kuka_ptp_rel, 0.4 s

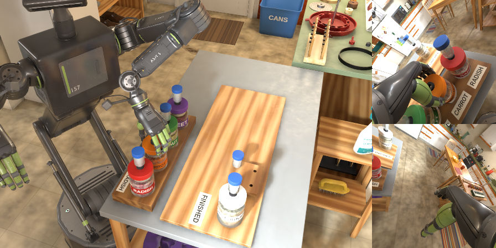R joints 52 82 -10 128 87 -98 39, 359 -352 280, 0 0 -100, 100 0 0, 96, tips 15 -12 123, 21 106 124, 4 106 125, -13 107 122, -28 104 102. L joints 120 21 -116 127 67 -73 112, 409 40 136, 1 1 -100, -100 -3 -1, 70, tips 16 -4 125, 21 -88 126, 4 -91 125, -13 -89 122, -28 -87 109. Torso joints 377. Base. Camera 1112 -414 991, -56 48 -68, 65 76 0

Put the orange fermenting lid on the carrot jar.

R: PTP_REL {A1 0.22, A2 -0.11, A3 -0.01, A4 -0.15, A5 0.05, A6 -0.20, A7 -0.10}
L: PTP_REL {A1 1.09, A2 11.71, A3 -4.15, A4 0.84, A5 -0.10, A6 24.94, A7 -39.16}
L: GRIP(54.8)
L: SET_thumb({thumb_x -1.0, thumb_y 1.1, thumb_z 0.0})
L: SET_index({index_x -0.1, index_y -1.1, index_z 0.0})
L: SET_middle({middle_x -0.2, middle_y -1.6, middle_z 0.0})
SET_torso({t1 -0.9})
